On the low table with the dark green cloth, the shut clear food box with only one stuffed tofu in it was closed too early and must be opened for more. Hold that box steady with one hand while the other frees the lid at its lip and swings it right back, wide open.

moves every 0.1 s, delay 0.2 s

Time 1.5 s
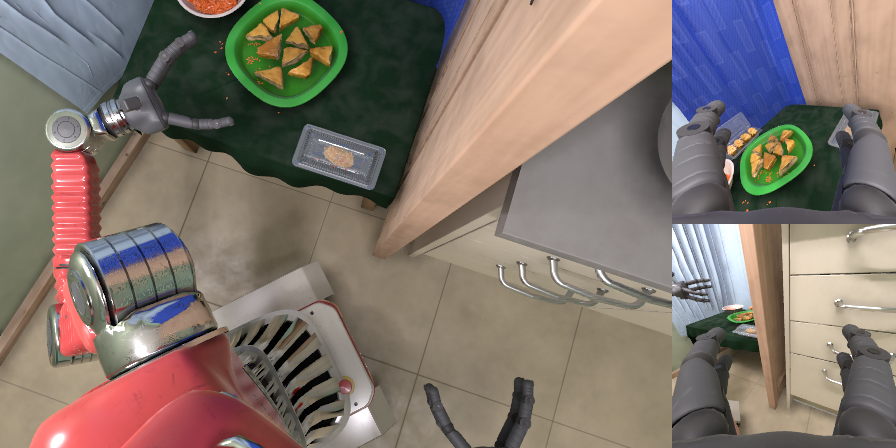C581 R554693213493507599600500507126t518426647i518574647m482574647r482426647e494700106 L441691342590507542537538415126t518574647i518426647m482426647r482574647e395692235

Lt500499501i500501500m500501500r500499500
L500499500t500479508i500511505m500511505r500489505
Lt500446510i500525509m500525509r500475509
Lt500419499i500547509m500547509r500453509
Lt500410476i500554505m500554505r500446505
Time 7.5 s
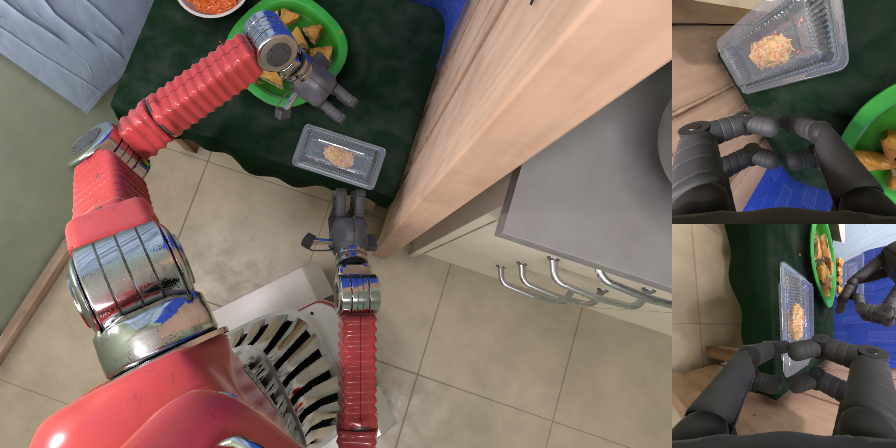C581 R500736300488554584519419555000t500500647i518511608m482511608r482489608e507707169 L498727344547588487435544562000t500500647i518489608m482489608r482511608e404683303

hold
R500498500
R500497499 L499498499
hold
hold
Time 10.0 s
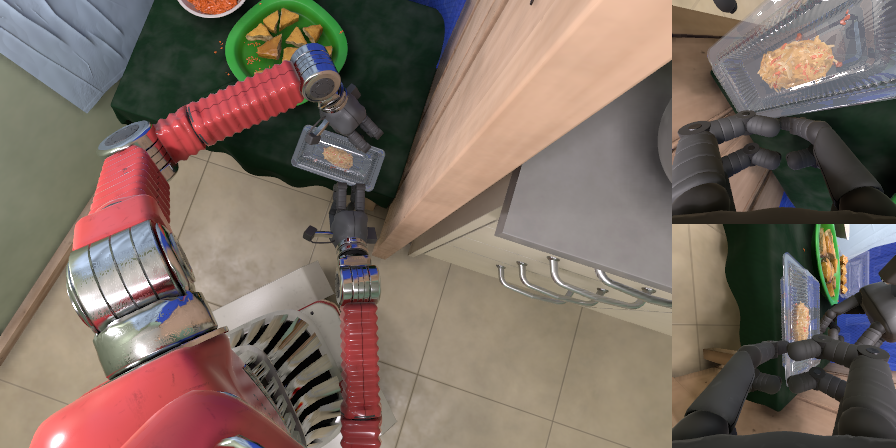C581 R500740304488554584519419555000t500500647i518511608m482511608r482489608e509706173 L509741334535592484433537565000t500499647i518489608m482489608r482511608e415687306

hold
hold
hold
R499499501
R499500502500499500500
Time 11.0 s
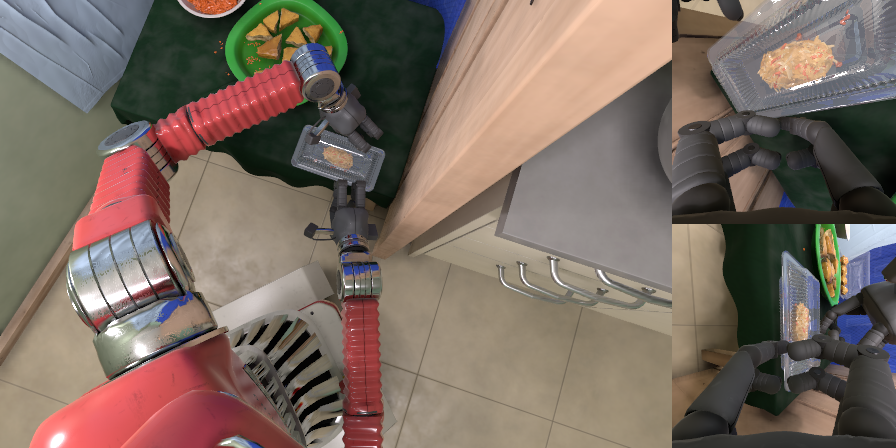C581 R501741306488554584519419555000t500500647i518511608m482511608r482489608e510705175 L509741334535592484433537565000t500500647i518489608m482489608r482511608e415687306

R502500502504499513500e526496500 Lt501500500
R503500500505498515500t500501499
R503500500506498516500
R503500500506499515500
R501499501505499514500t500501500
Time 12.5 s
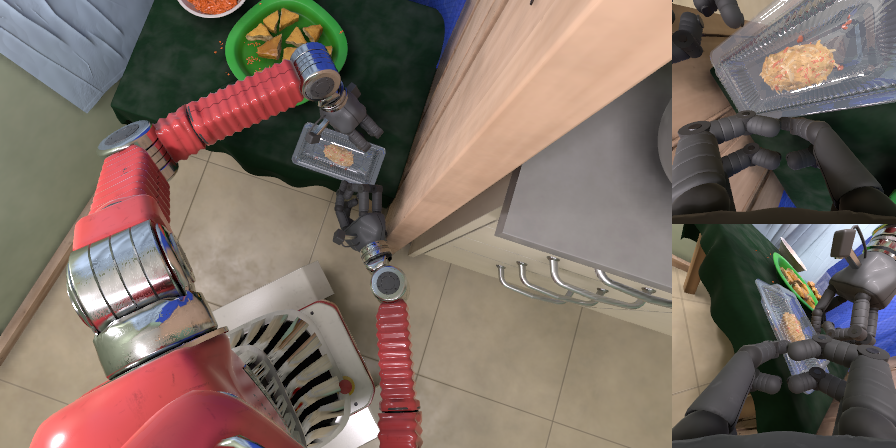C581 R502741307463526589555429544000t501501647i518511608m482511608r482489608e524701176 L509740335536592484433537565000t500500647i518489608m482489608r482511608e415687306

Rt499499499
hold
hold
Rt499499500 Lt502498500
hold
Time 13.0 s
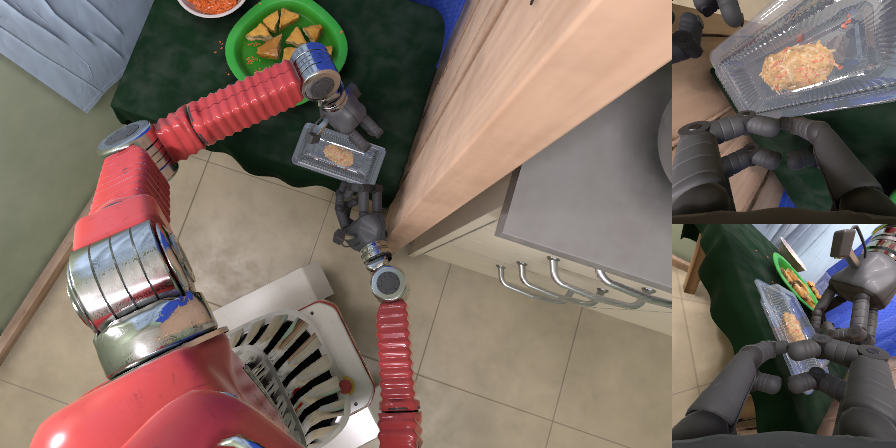C581 R502741307463526589555428543000t500500646i518511608m482511608r482489608e524701176 L509741334536592484433537565000t500500647i518489608m482489608r482511608e415687306

hold
hold
R500499500498500496500 Lt502499500
R499499499497501493500e518493501
R499499498497501491500e517494500 L500501498
R497498498497500490500
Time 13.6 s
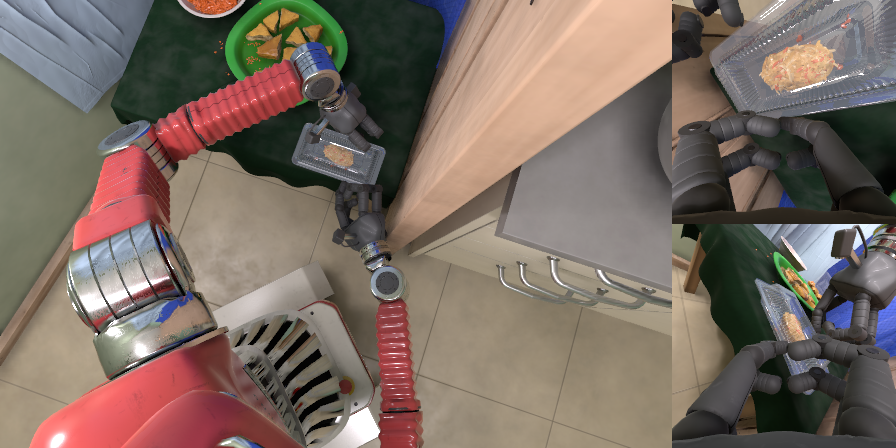C581 R502741307464529589552427545000t500500646i518511608m482511608r482489608e528700176 L509741335536592484433537565000t500500647i518489608m482489608r482511608e415687306

R496497498497501490500t499500500e491505496 Lt502499500
R497497498496501489500
R497497498496501488500t500500499 L499500499t501500500
R497498497495502485500t501502500
R497498497494502483500t501499501 Lt499501500
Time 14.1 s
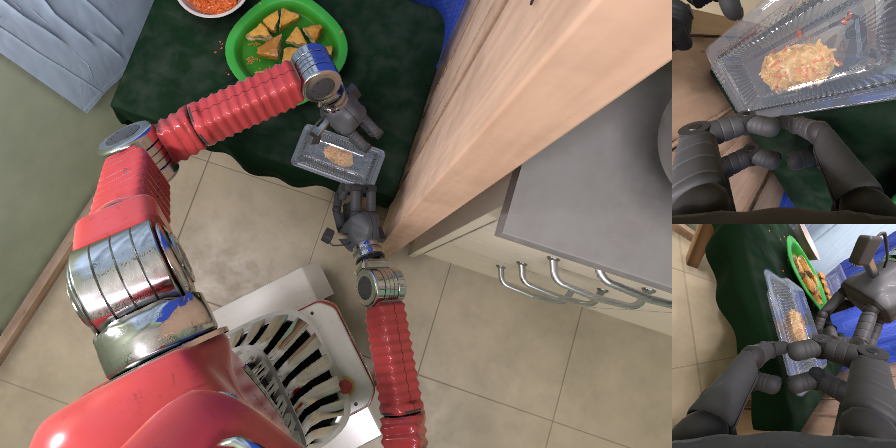C581 R501741306472540587539422549000t499500646i518511608m482511608r482489608e523702174 L509741334535592484433537565000t502499647i518489608m482489608r482511608e415687306

R497498497494502483500 L500499499
R497497497496502486500t500499501
R499498498498501493500 L500499500t499501500
Rt500501500
hold
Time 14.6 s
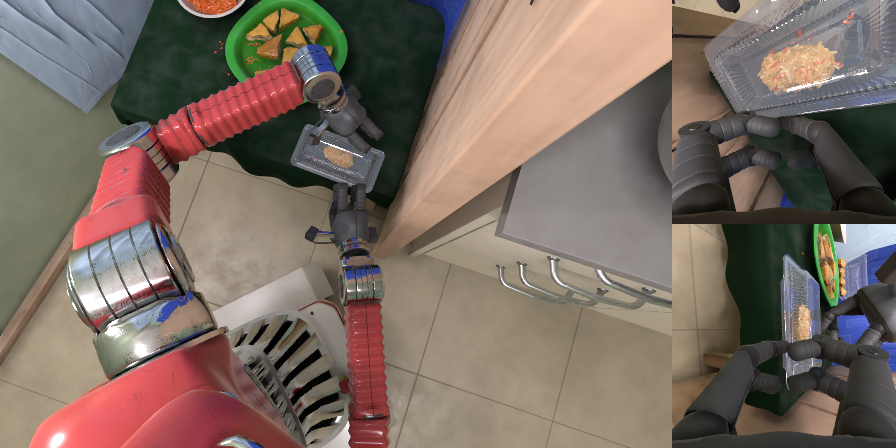C581 R500741304487553584519418555000t500499647i518511608m482511608r482489608e511705173 L509742334535592484433537565000t501499647i518489608m482489608r482511608e415687306

hold
hold
hold
hold
hold
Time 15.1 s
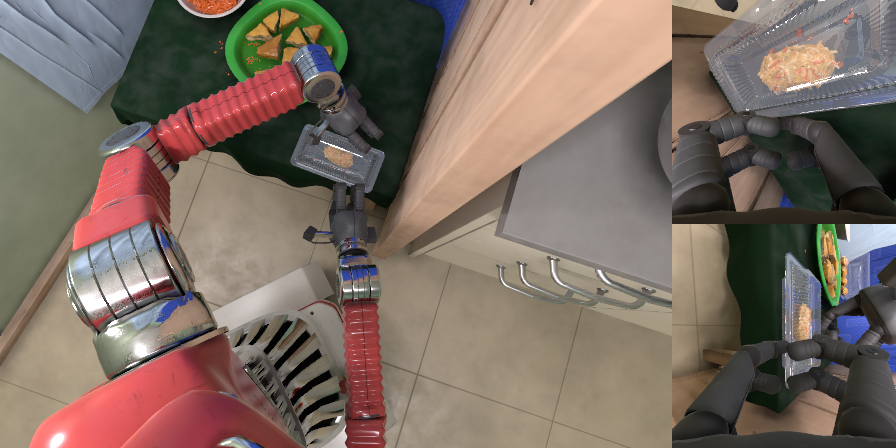C581 R500741304487553584519419555000t500500647i518511608m482511608r482489608e511705173 L509742334535592484433537565000t500500646i518489608m482489608r482511608e415687306

hold
R498499501500502500500
R498500502500503500500
R499499503
R501499505e505498505
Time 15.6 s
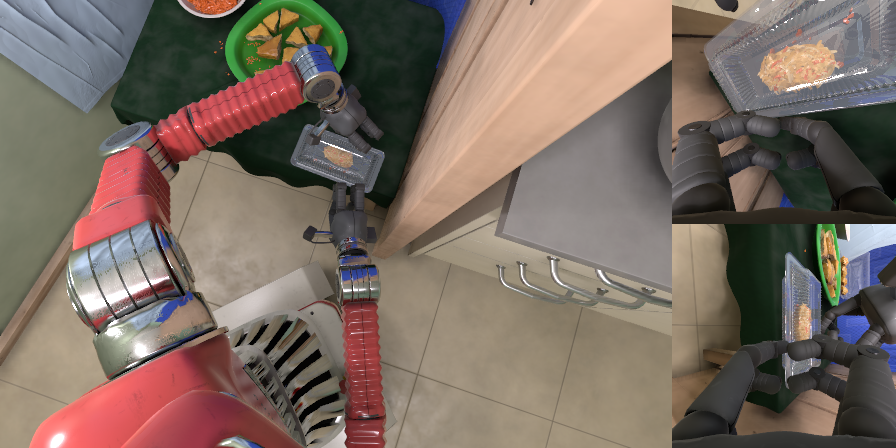C581 R499741305489553584520419555000t500500647i518511608m482511608r482489608e509705173 L509742334535592484433537565000t500500646i518489608m482489608r482511608e415687306

R501499506e507497507
R502498506500500501500e506497506
R502498504503499507500
R502499502505499512500 Lt500499500
R503500500506499515500
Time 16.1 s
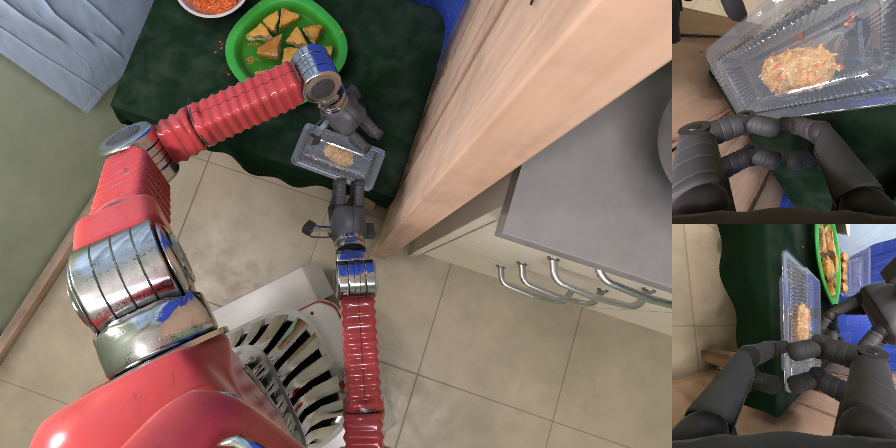C581 R500741307488553584522419554000t500499647i518511608m482511608r482489608e512704176 L509742334535592484433537565000t500501647i518489608m482489608r482511608e415687306

R502500500507498516500
R502500500507498517500t500501499 Lt501497500
R502499500506498516500t500502499e548481509
R500498501505498514500 Lt501497499
R502500500504499511500
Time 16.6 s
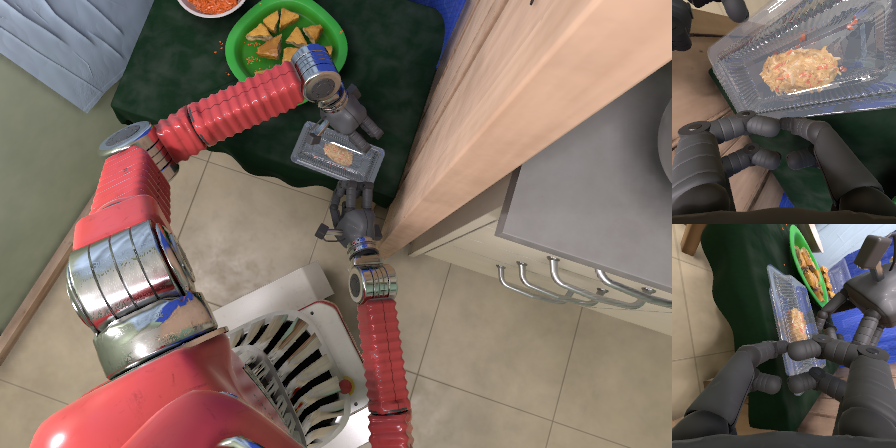C581 R500741307473538589543423546000t500499647i518511608m482511608r482489608e529700176 L509741334535592484433537565000t499501647i518489608m482489608r482511608e415687306

R503501500503500509500e543461531
R506501499503500507500 Lt502498499
R505500499t500502499
hold
hold
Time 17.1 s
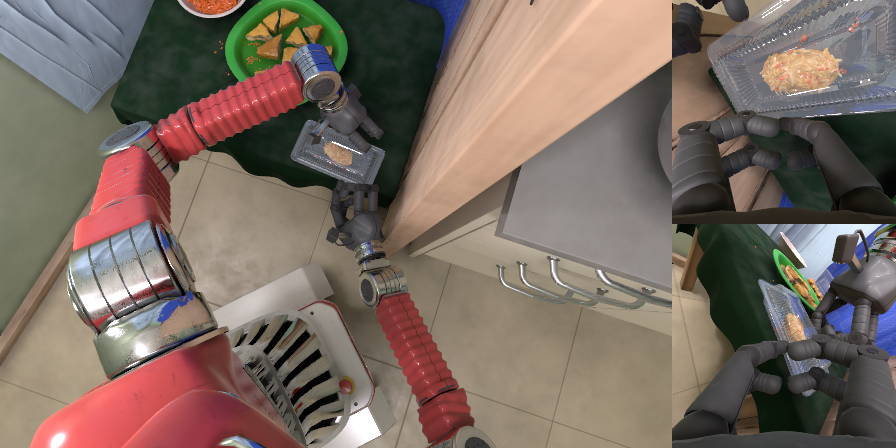C581 R501742307466526590556428542000t500500647i518511608m482511608r482489608e547685188 L509742334535592484433537565000t500500647i518489608m482489608r482511608e415687306

R501498501 L499499498
hold
hold
Lt502497500
hold
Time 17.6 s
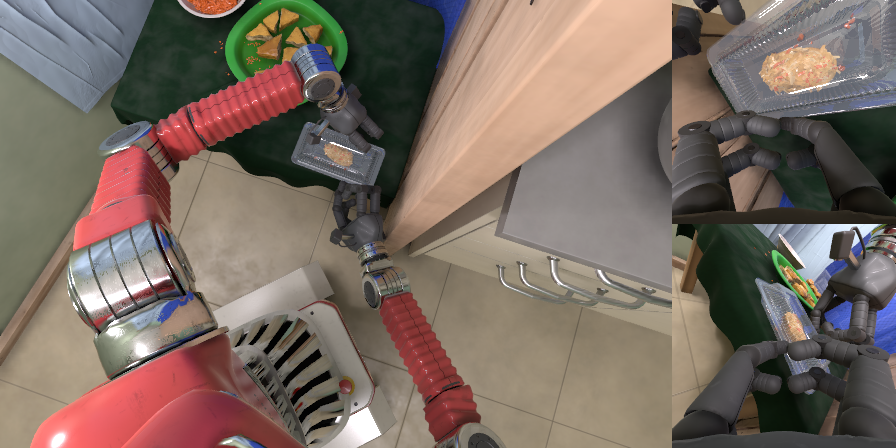C581 R501742307466526590556429542000t500500647i518511608m482511608r482489608e547684188 L509741334536592484433537565000t500501647i518489608m482489608r482511608e415687306

Rt500502500
hold
hold
hold
Rt500502499 Lt501496499
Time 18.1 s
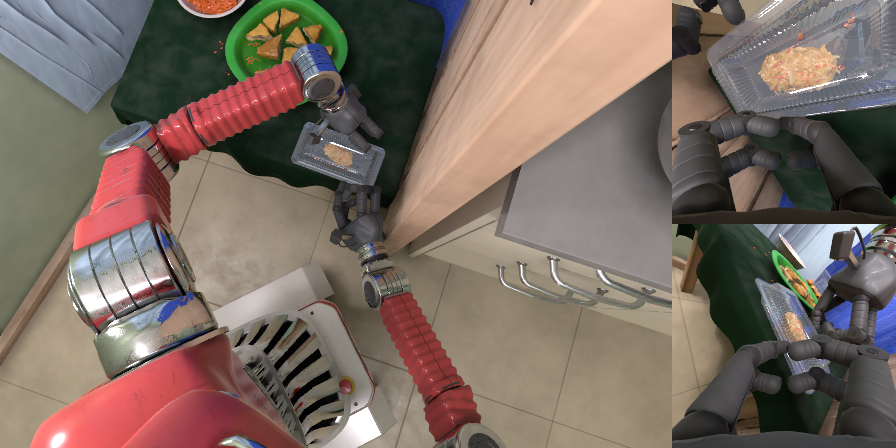C581 R501742307466526590556429542000t500500647i518511608m482511608r482489608e547684188 L509741334536592484433537565000t500500647i518489608m482489608r482511608e415687306

hold
R499498502499501498500
R498498502498501495500
R495496501499500494500 Lt502497499
R492492502500499494500
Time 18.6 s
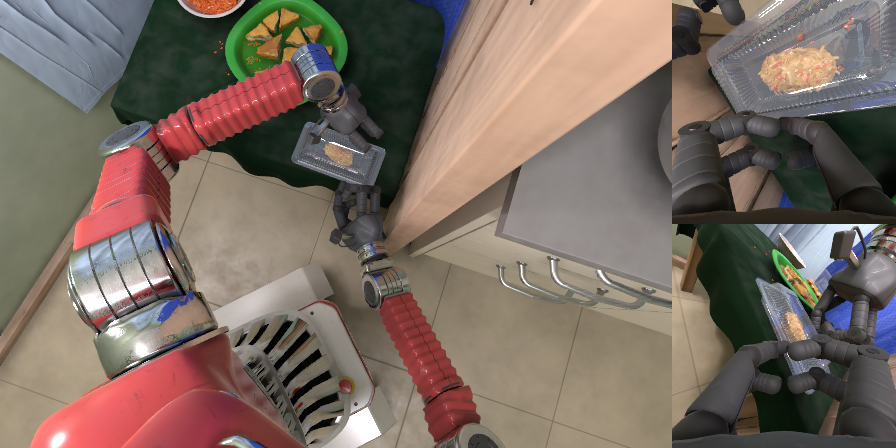C581 R501742307467528590555428543000t500501647i518511608m482511608r482489608e544688185 L509741335536592484433537565000t500500647i518489608m482489608r482511608e415687306

R498495500498500493500
R504501496496502490500
R503502496495503488500
R499499498495502486500t500501499 Lt501499499
R498498498495502485500
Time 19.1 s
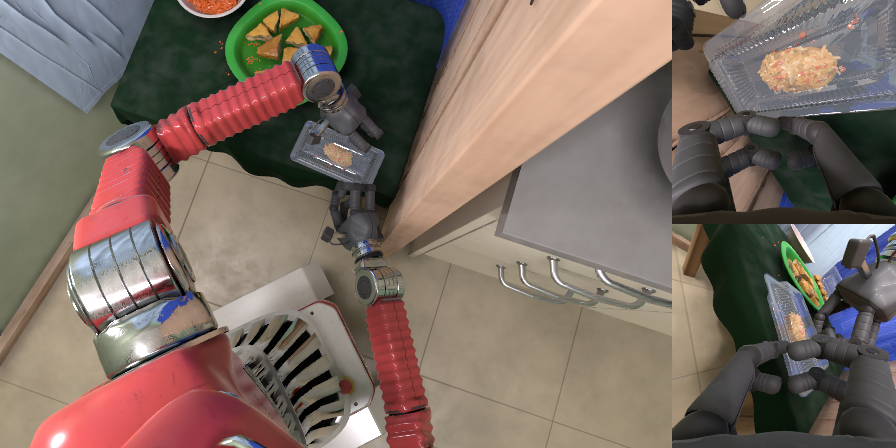C581 R500741306472537588544423546000t500501647i518511608m482511608r482489608e524702174 L509742334535592484433537565000t501498647i518489608m482489608r482511608e415687306

R498498497494502484500
R497498497494502483500 Lt499501500
R498498498495502486500t500499501e480502501 Lt499502501
R499498500497502493500 Lt499502501
R500498501
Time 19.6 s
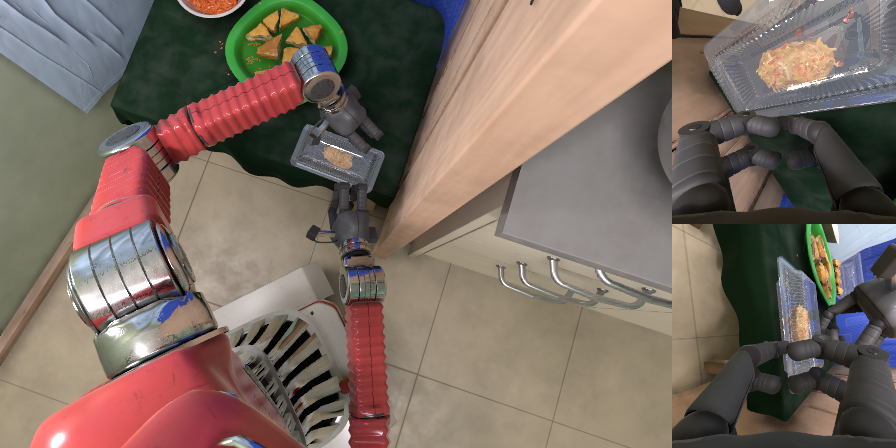C581 R499742305487552585523419553000t500501646i518511608m482511608r482489608e509705173 L509742334535592484433537565000t501498646i518489608m482489608r482511608e415687306

R500499502500500499500e506498503
R501499504e510497505
R502499505e510497506
R501498505e508497506
R502498505
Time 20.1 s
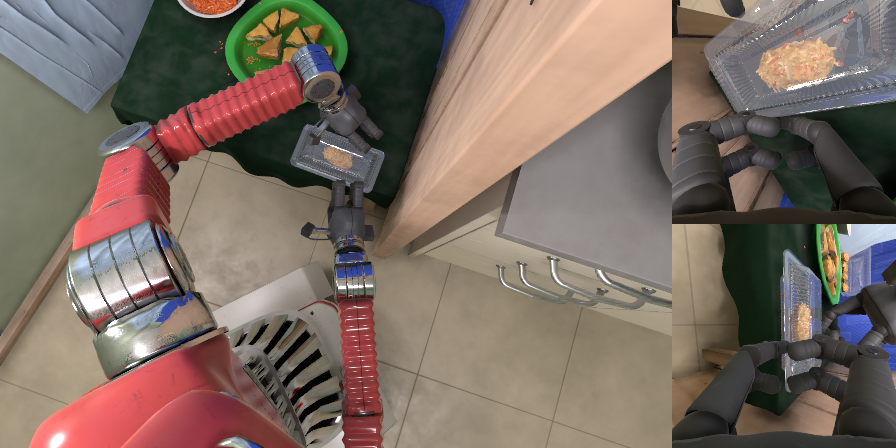C581 R500741306490554584520419554000t500500647i518511608m482511608r482489608e511704175 L509742334535592484433537565000t500500647i518489608m482489608r482511608e415687306

R501498505
hold
hold
Lt501497499
hold
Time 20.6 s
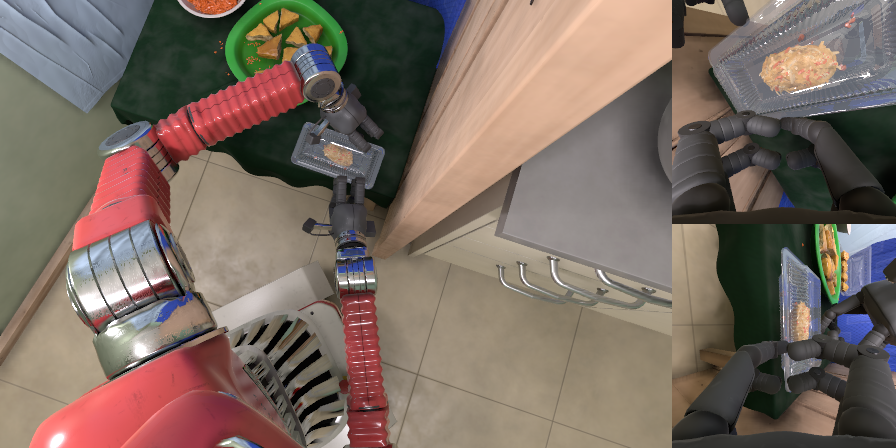C581 R500741308490554584520419555000t500500647i518511608m482511608r482489608e513704177 L509741334536592484433537565000t500502647i518489608m482489608r482511608e415687306

Lt501496499
hold
Lt501496499
Lt502496499
Rt501501499 Lt502495499
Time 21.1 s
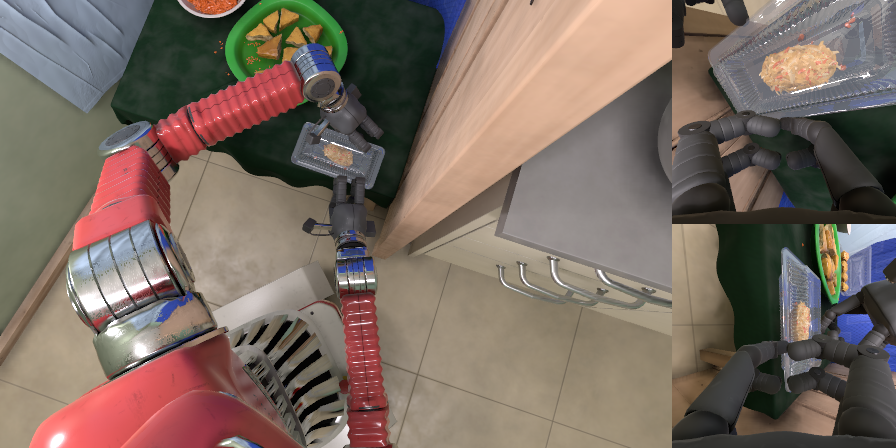C581 R500741308490554584520419555000t500500647i518511608m482511608r482489608e513704177 L509741334536592484433537565000t499501647i518489608m482489608r482511608e415687306

hold
hold
Lt502496498
Rt500502500
hold
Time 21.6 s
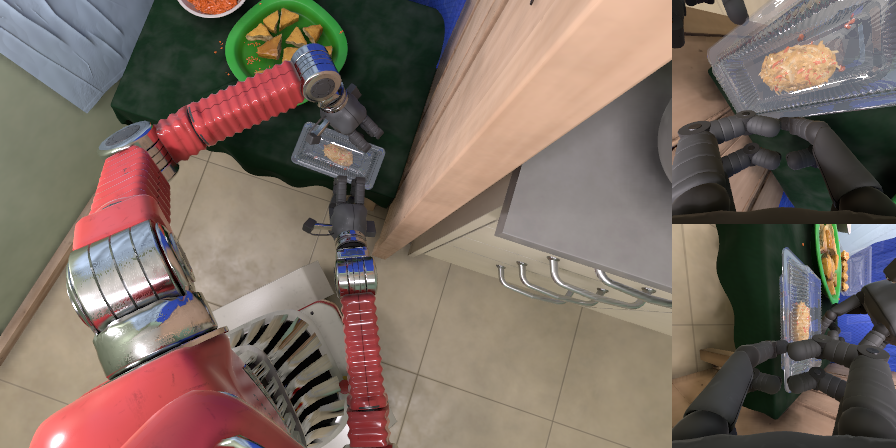C581 R500741308490554584520419555000t501499647i518511608m482511608r482489608e513704177 L509741334536592484433537565000t500500647i518489608m482489608r482511608e415687306

hold
Lt502497499
hold
Rt500502499
hold
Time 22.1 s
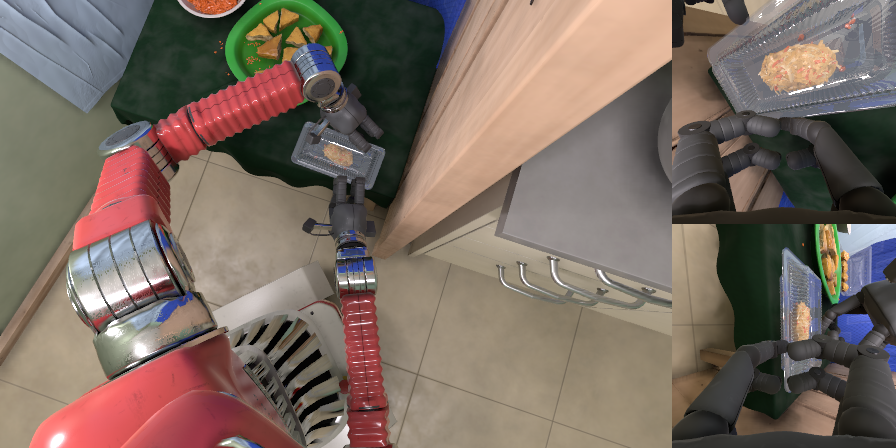C581 R500741308490554584520419555000t500499647i518511608m482511608r482489608e513704177 L509741335536592484433537565000t500500646i518489608m482489608r482511608e415687306

Rt499503499 Lt502497500
hold
hold
Lt503496499
Rt500502499
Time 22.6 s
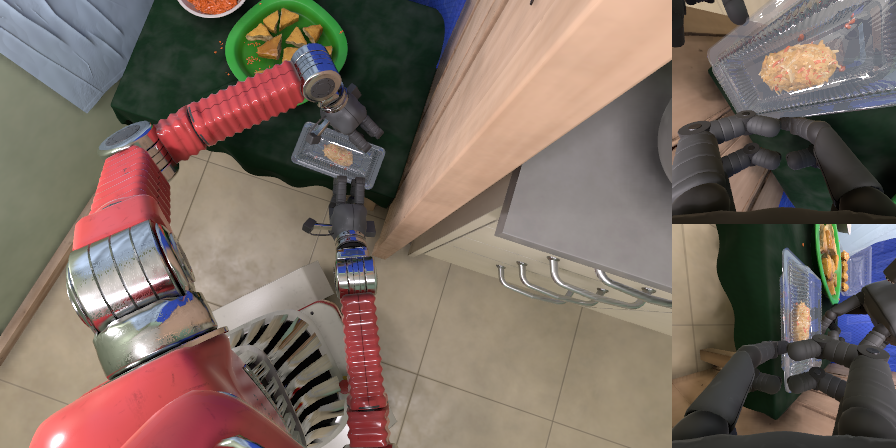C581 R500741308490554584520419555000t500500647i518511608m482511608r482489608e513704177 L509741335536592484433537565000t500501647i518489608m482489608r482511608e415687306

hold
hold
hold
R500498498t501503499 Lt502496499
R498498495
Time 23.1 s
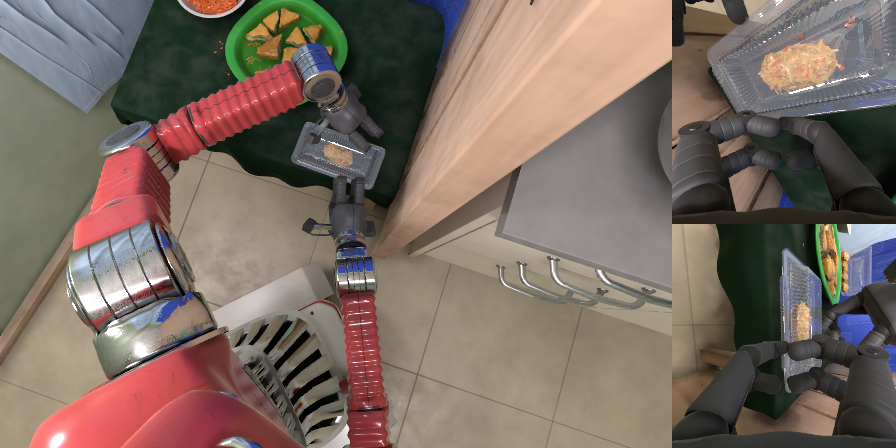C581 R500741308490554584520419555000t500500647i518511608m482511608r482489608e513704177 L509741335536592484433537565000t500500647i518489608m482489608r482511608e415687306

R497497494
R497497494
hold
R500498499t500499500 Lt499502500
R500498501t500498501 Lt498503501
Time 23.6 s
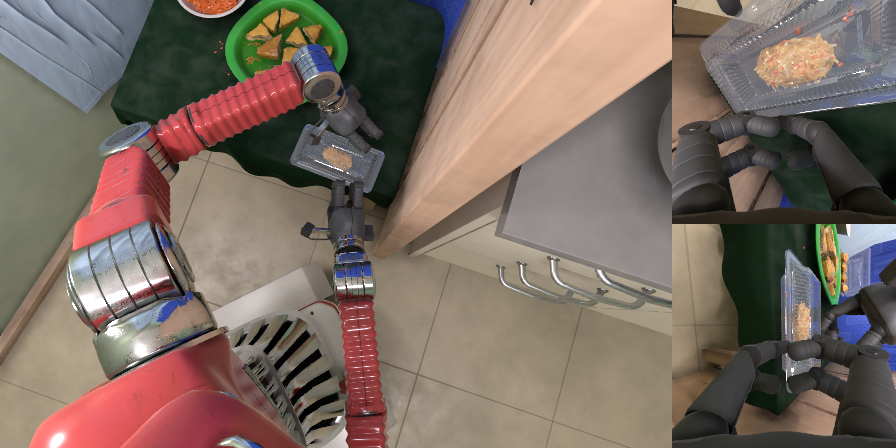C581 R499741305490554584520418554000t501502646i518511608m482511608r482489608e512705174 L509742334535592484433537565000t502497646i518489608m482489608r482511608e415687306

R501498503
R502498506
R502498506
R501499504t499498500
hold
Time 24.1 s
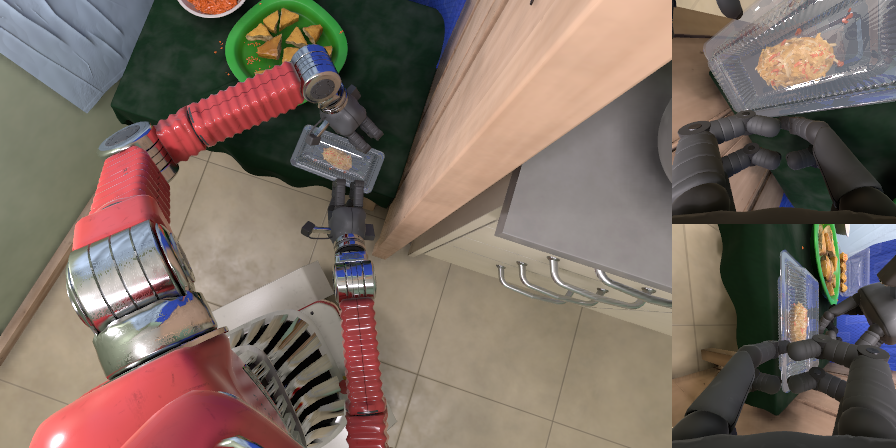C581 R500740307490554584520418554000t501501646i518511608m482511608r482489608e512704176 L509742334535592484433537565000t500500647i518489608m482489608r482511608e415687306

hold
Rt499497502
Rt499496502
Rt500496502
hold
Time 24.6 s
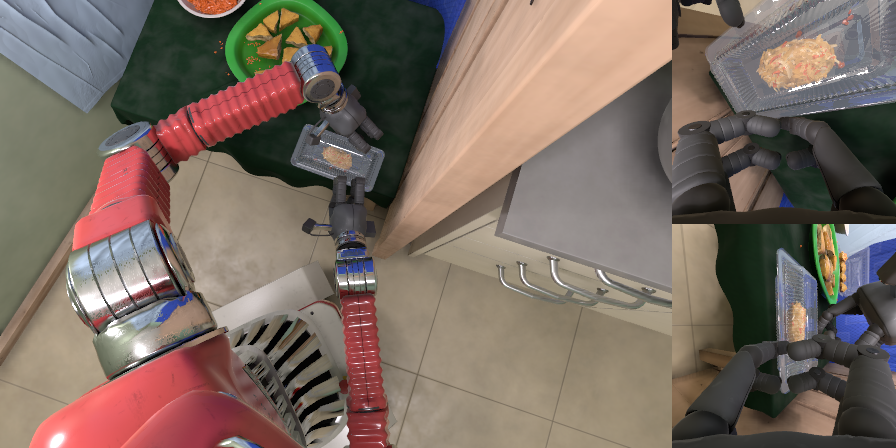C581 R500740308490553584520418554000t500502646i518511608m482511608r482489608e512704176 L509742334535592484433537565000t500500647i518489608m482489608r482511608e415687306

hold
hold
Rt500496502
hold
Rt500496502
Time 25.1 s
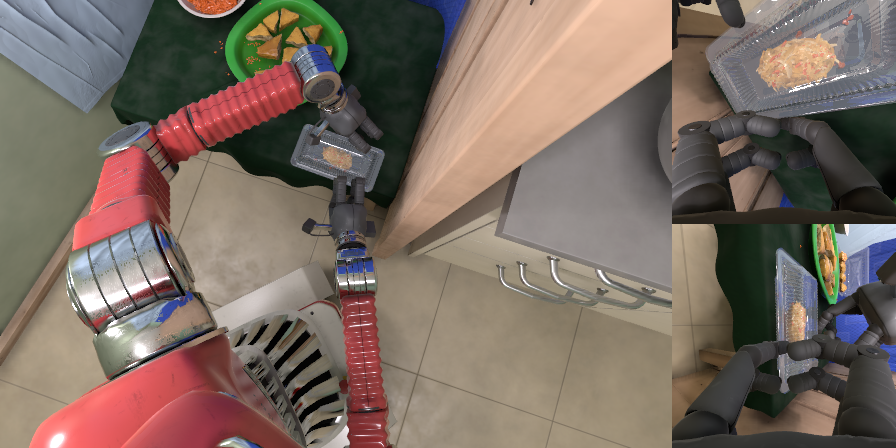C581 R500740308490553584520418554000t500501646i518511608m482511608r482489608e512704176 L509742334535592484433537565000t500500647i518489608m482489608r482511608e415687306

Rt500496501
hold
hold
Rt500499500
hold
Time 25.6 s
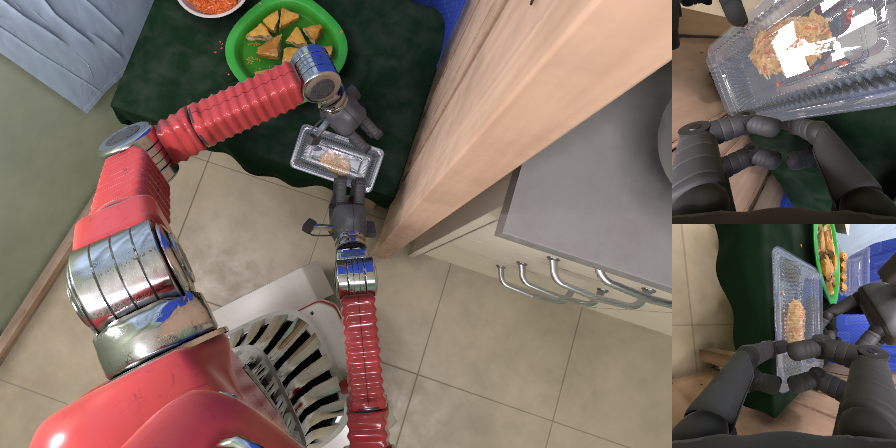C581 R500741307490554584520418554000t500498647i518511608m482511608r482489608e512704176 L509742334535592484433537565000t500500647i518489608m482489608r482511608e415687306

Rt499500500
hold
Rt500501500
Rt500499500
Rt500499500
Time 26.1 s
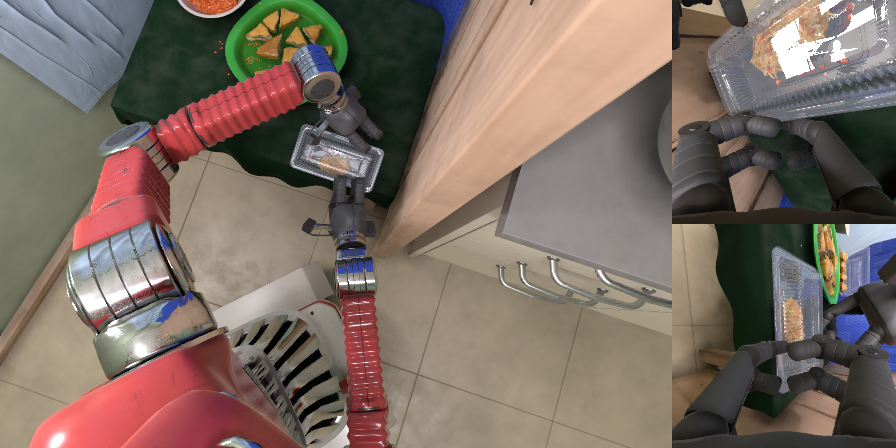C581 R500741308490554584520418554000t500499647i518511608m482511608r482489608e512704176 L509742334535592484433537565000t500500647i518489608m482489608r482511608e415687306

Rt500499500
Rt500500501
hold
hold
hold
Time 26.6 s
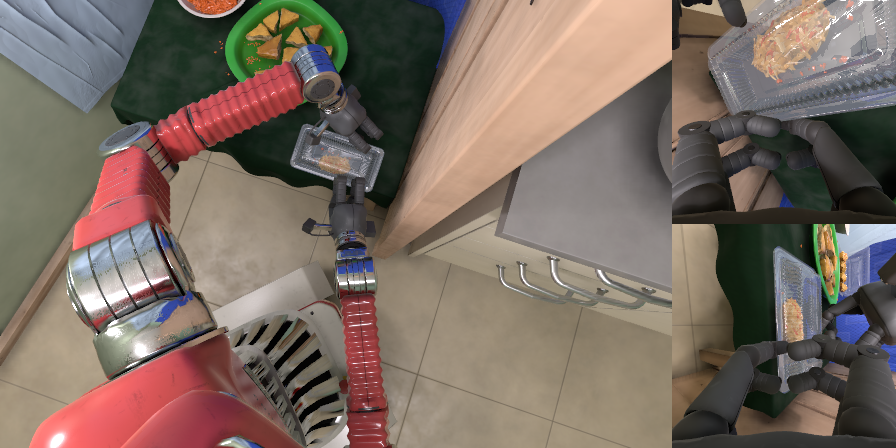C581 R500741308490554584520418554000t500500647i518511608m482511608r482489608e512704176 L509742334535592484433537565000t500500647i518489608m482489608r482511608e415687306

hold
hold
Rt501500500
hold
hold
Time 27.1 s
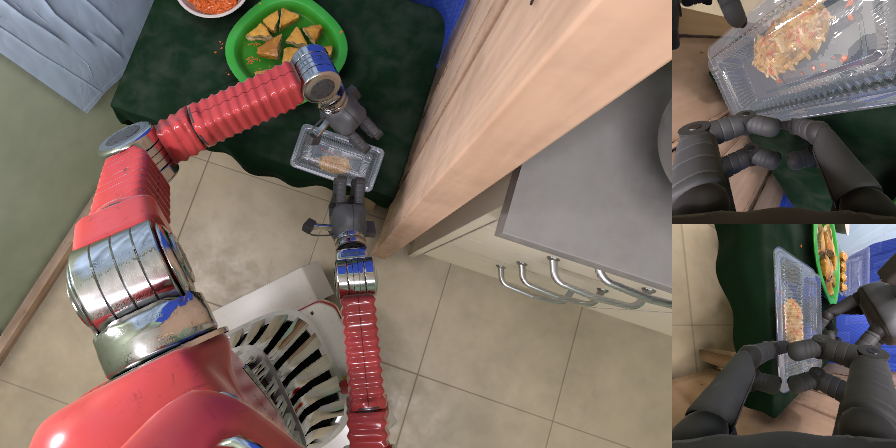C581 R500741308490554584520418554000t500500647i518511608m482511608r482489608e512704176 L509742334535592484433537565000t500500647i518489608m482489608r482511608e415687306

Rt500499500
hold
hold
Rt499500500
hold
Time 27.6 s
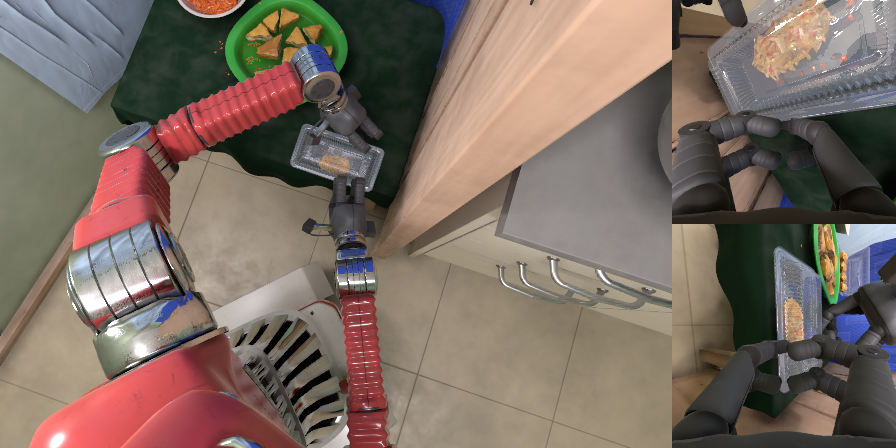C581 R500741308490554584520418554000t501500647i518511608m482511608r482489608e512704176 L509742334535592484433537565000t500500647i518489608m482489608r482511608e415687306

hold
hold
hold
hold
L501499502
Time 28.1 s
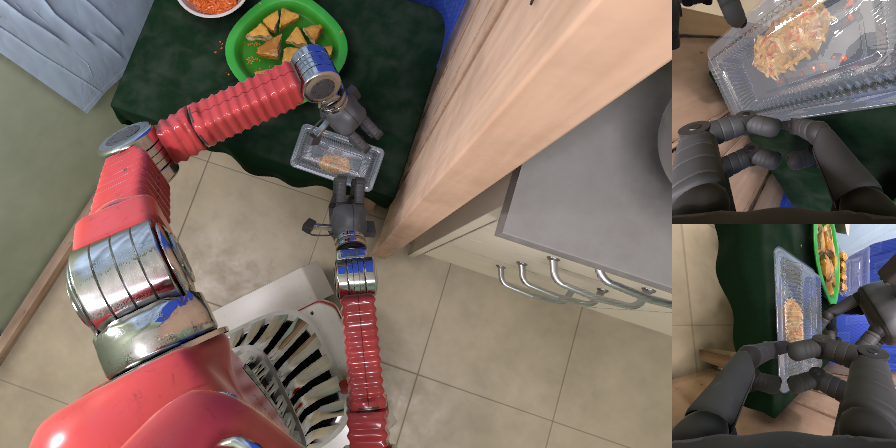C581 R500741308490554584520418554000t500500647i518511608m482511608r482489608e512704176 L509742334535592484433537565000t500500647i518489608m482489608r482511608e415687306

R500498500 L501499505
R500497499 L501499504
R499496498
R499496497 L500498500
R498496496
